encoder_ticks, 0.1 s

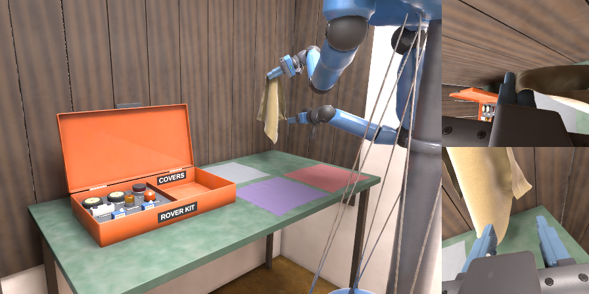R joints -24 -13 121 -52 -52 50, 530 -164 241, 93 -26 -27, -27 -96 1, 56. L joints -47 58 61 -63 -99 -8, 663 -114 455, 69 55 -47, -13 -54 -83, 6. Torso joints 735. Base. Camera -450 1118 492, 75 -62 -24, -63 -77 1
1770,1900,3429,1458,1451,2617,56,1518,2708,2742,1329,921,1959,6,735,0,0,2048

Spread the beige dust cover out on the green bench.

1721,1938,3395,1370,1360,2703,56,1518,2719,2718,1328,923,1973,0,735,0,0,2048
